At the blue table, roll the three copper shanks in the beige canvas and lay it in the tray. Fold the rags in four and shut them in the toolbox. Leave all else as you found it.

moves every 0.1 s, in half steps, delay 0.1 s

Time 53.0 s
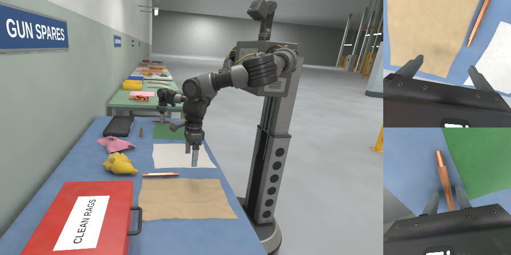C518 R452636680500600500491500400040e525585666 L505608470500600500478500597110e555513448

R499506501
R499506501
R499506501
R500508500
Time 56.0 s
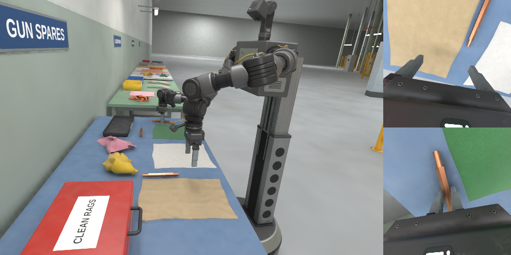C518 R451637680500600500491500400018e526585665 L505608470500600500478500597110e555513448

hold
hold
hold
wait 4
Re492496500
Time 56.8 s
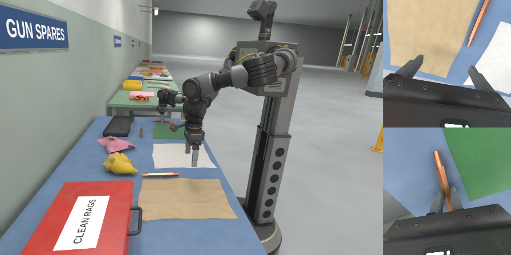C518 R451637680500600500491500400018e527586665 L505608470500600500478500597110e555513448

R500498500
R501478499e486494495
R500500500e500500500
hold
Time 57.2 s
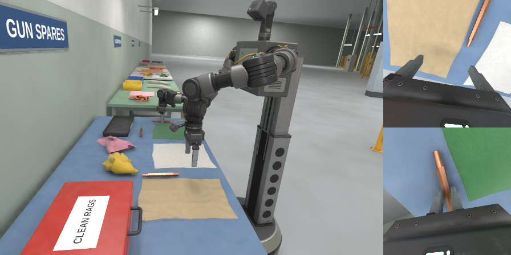C518 R451635680500600500491500400018e526585666 L504608470500600500478500597110e555512448

hold
hold
hold
R500496500
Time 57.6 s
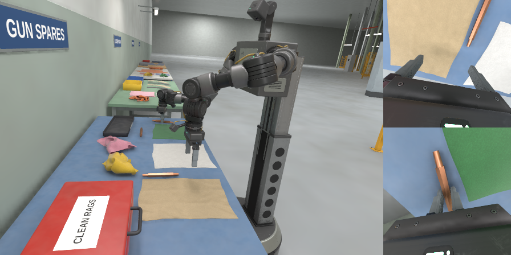C518 R451637680500600500491500400018e526585665 L505608470500600500478500597110e555513448

R494482500500494506500
R487466502500490508500
R482448502502482513500
R477438503502478516500
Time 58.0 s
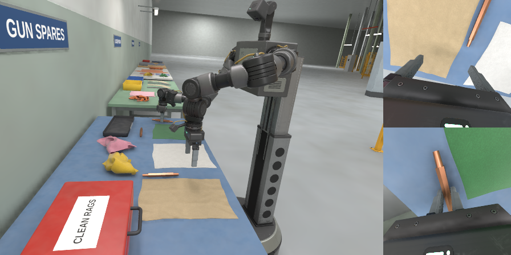C518 R450633680496600500496500400018e526586666 L505608470500600500478500597110e555513448

R477440503505474515500
R479448505506472514500
R480454503506472511500
R482456502504472510500
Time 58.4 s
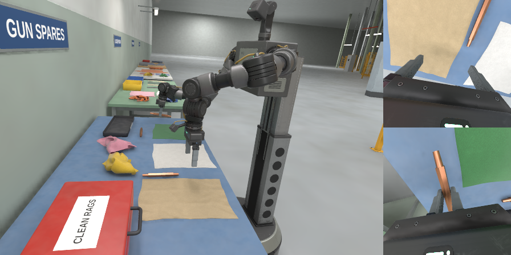C518 R446622681486599502513504401018e526585667 L505608470500600500478500597110e555513448

R482460502504472510500
R482464502507470510500
R482470502507470510500
R484474502506472511500
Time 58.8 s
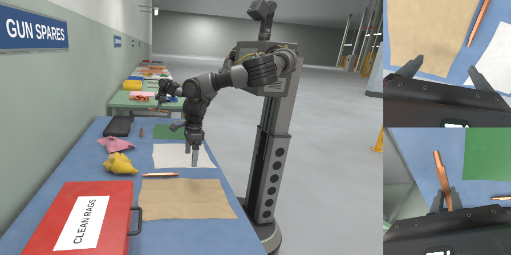C518 R441614681479598502534510407018e525585667 L505608470500600500478500597110e555513448

R487484502504478510500
R493490502503484506500
R496496502503492503500
hold
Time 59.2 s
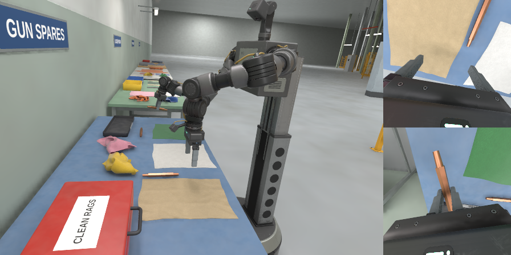C518 R440612682474597502545513411018e525585665 L505608470500600500478500597110e555513448

hold
hold
R503496494503492503500
R503496489509484505500
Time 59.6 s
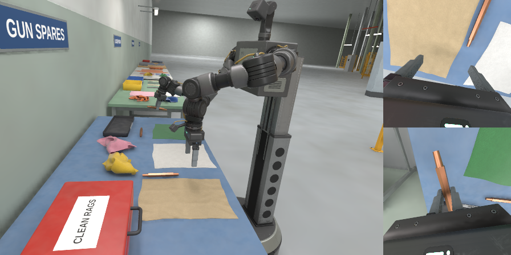C518 R439612681473596503547516413018e525585665 L505608470500600500478500597110e555513448

R502496483514474508500
R502494480519468509500
R502492477519464512500
R504494476519464512500
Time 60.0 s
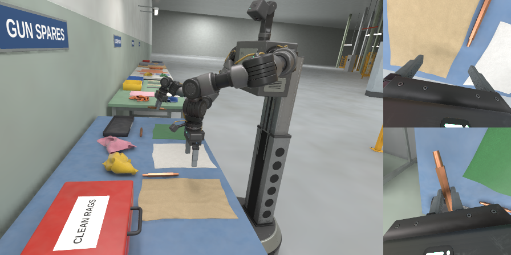C518 R440611678467594507561527426018e530588665 L505608470500600500478500597110e555513448

R504494476519464512500
R504494476520464511500
R502492474520464511500
R502492474520464511500
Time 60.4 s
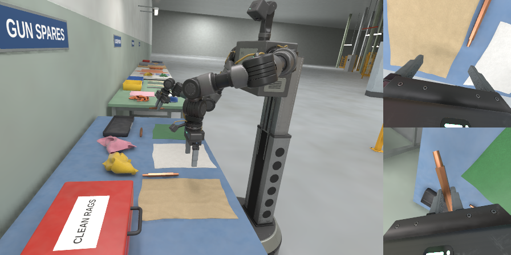C518 R440610673457590510574541447018e535591665 L505608470500600500478500597110e555513448

R504492476519464512500
R504494476519464512500
R502494474519464512500
R504494476520466511500
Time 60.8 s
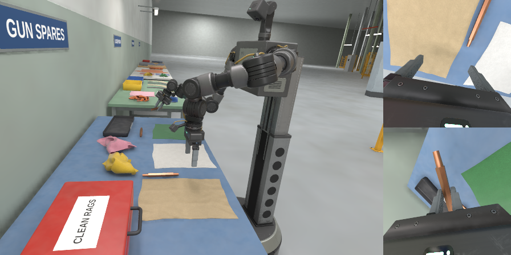C518 R441609668448585510580553472018e541593666 L505608470500600500478500597110e555513448

R502494480516472510500
R503494486511480508500
hold
R500498497501496501500
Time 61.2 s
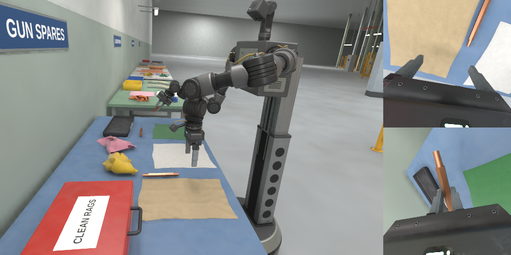C518 R441608665442581509580558489018e544594667 L505608470500600500478500597110e555513448

hold
hold
hold
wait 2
Re496496516
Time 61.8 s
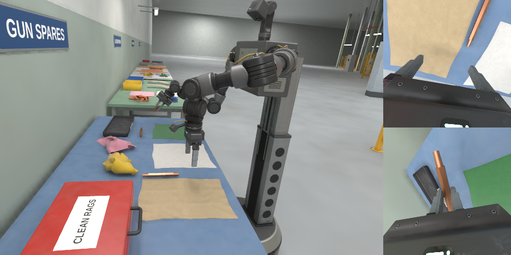C518 R441608665442581509580558489018e544594666 L505608470500600500478500597110e555513448

Re491494521
hold
Re481490526
R503500500500498500500e479490516
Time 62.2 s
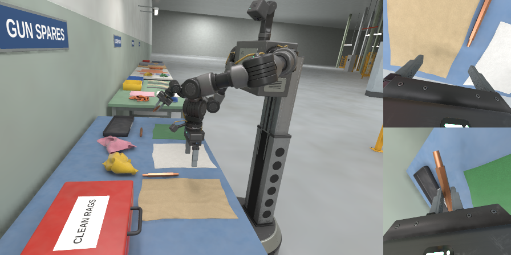C518 R441608665442581509580559489018e542593670 L505608470500600500478500597110e555513448

Re476488522
Re476488519
Re474482525
Re471480530
